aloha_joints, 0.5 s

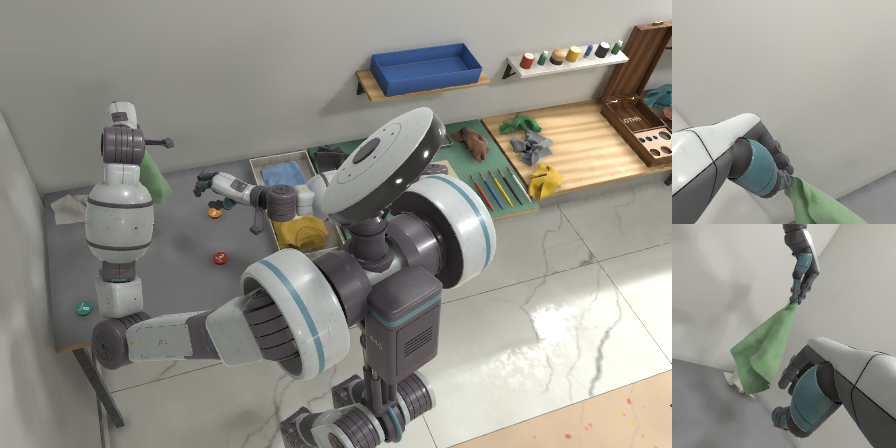R joints 59 38 -72 119 -17 -47 72, 657 66 208, 57 32 -76, 67 37 65, 30, tips 21 33 153, 30 83 154, 6 83 154. L joints 54 30 -13 117 32 -82 16, 761 216 440, 40 -10 -91, -89 21 -41, 0, tips 20 -49 153, 30 -64 155, 4 -58 153. Torso joints 524. Base. Camera -381 511 1531, 45 -42 -78, -58 -81 10
[0.950, 0.527, -0.221, 2.047, 0.566, -1.433, 0.283, 0.00, 0.020, -0.049, 0.153, 0.030, -0.064, 0.155, 0.004, -0.058, 0.153, 1.022, 0.669, -1.265, 2.084, -0.294, -0.828, 1.251, 0.25, 0.021, 0.033, 0.153, 0.030, 0.083, 0.154, 0.006, 0.083, 0.154, 0.524, 0.000, 0.000, 0.000]

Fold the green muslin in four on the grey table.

[0.950, 0.527, -0.220, 2.047, 0.567, -1.433, 0.283, 0.00, 0.025, -0.082, 0.139, 0.028, -0.039, 0.144, 0.006, -0.050, 0.149, 1.022, 0.669, -1.265, 2.084, -0.294, -0.828, 1.250, 0.25, 0.022, 0.033, 0.153, 0.030, 0.084, 0.154, 0.006, 0.083, 0.154, 0.524, 0.000, 0.000, 0.000]
